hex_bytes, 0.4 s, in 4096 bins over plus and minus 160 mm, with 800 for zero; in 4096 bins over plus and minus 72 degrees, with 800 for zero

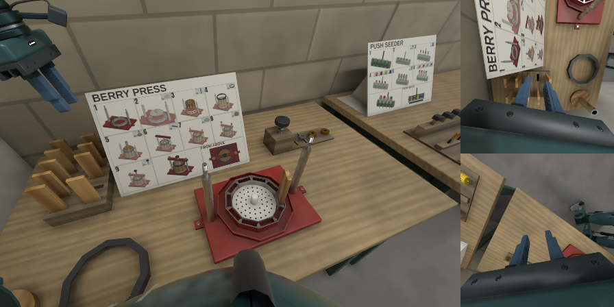R 526 207 302, -1 100 0, -39 0 -92, 33. L -346 196 370, 17 98 2, 14 0 -99, 27. Base. Head 5 43. Camera 491, 0 68 73, 100 0 0

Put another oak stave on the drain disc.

800800800800800800B3D503736BE28298406F4C14800800800800800
